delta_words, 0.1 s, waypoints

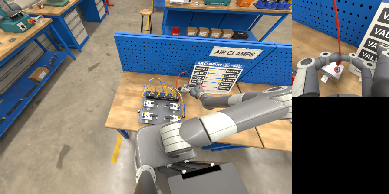R 394 766 605, -29 35 89, 94 -8 33, 0, tips 0 -13 158, 30 105 171, 0 6 160, -30 103 172. Base. Camera 894, 0 85 52, 100 0 0

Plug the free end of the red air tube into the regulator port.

R down 6 near 6 ccw 1 open 1t500512493i500490505m500480487r500492504 B500500500
